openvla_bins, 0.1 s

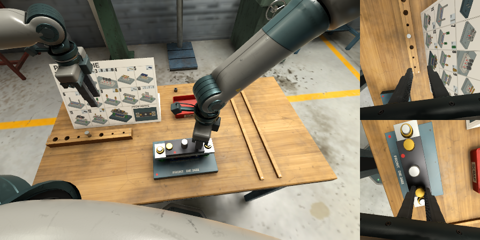R 72 82 604, 0 56 83, 24 -81 54, 22. L -311 -77 597, 0 56 83, -11 -83 55, 38. Base. Head 12 56. Camera 690, 0 -56 -83

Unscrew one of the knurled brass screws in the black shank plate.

128 128 128 128 128 128 1 128 128 128 128 128 128 75 128 128 128 128 128
